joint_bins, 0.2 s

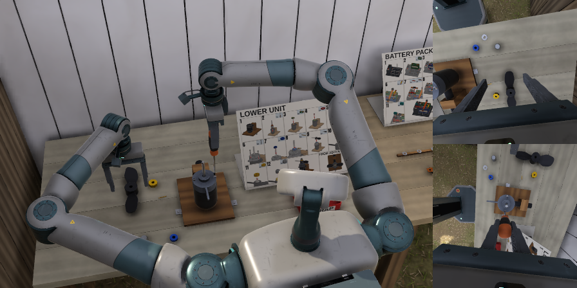R joints 119 4 -95 81 -61 91 -8, 562 87 1172, 0 0 -100, 99 -11 0, 29. L joints 103 57 -94 102 -82 95 -141, 590 374 1028, 0 0 -100, 10 100 0, 98. Torso joints 684. Camera -557 356 2287, 69 -17 -70, -27 -96 -3

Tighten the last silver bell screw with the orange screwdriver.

121 128 138 127 120 136 45 0 128 128 128 128 128 128 128 196 128
